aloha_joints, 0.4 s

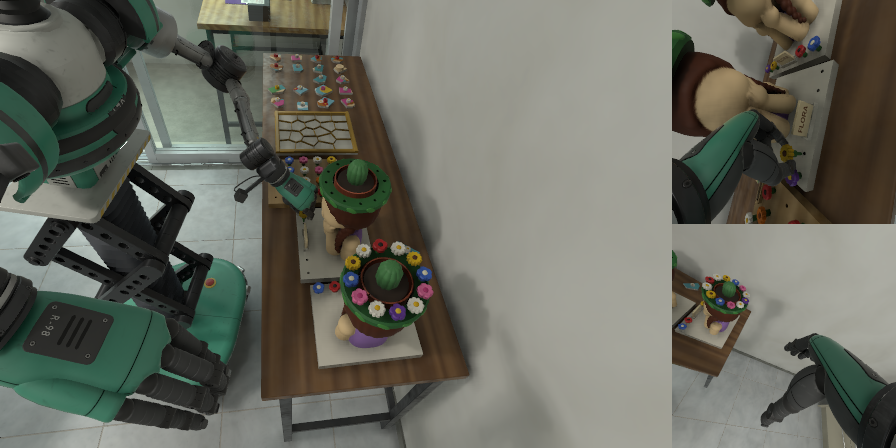R joints 2 71 47 114 79 -102 10, 367 -462 454, 0 0 -100, 100 0 0, 96, tips 15 -12 123, 21 106 124, 4 106 125, -13 107 122, -28 104 102. L joints 43 38 -74 110 10 -70 40, 455 78 68, 16 29 -94, -87 49 0, 12, tips 15 -27 124, 15 -64 125, 7 -45 63, -10 -42 56, -22 -42 51. Torso joints 316. Base. Camera 510 -557 814, 4 63 -77, 99 6 10
[0.759, 0.659, -1.291, 1.915, 0.178, -1.217, 0.694, 0.12, 0.015, -0.027, 0.124, 0.015, -0.064, 0.125, 0.007, -0.045, 0.063, -0.010, -0.042, 0.056, -0.022, -0.042, 0.051, 0.040, 1.243, 0.818, 1.991, 1.385, -1.789, 0.177, 1.00, 0.015, -0.012, 0.123, 0.021, 0.106, 0.124, 0.004, 0.106, 0.125, -0.013, 0.107, 0.122, -0.028, 0.104, 0.102, 0.316, 0.000, 0.000, 0.000]

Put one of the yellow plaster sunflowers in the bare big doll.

[0.745, 0.654, -1.297, 1.893, 0.160, -1.195, 0.700, 0.00, 0.016, -0.042, 0.120, 0.017, -0.051, 0.121, 0.007, -0.045, 0.063, -0.010, -0.042, 0.056, -0.022, -0.042, 0.050, 0.040, 1.243, 0.818, 1.991, 1.385, -1.789, 0.177, 1.00, 0.015, -0.012, 0.123, 0.021, 0.106, 0.124, 0.004, 0.106, 0.125, -0.013, 0.107, 0.122, -0.028, 0.104, 0.102, 0.316, 0.000, 0.000, 0.000]
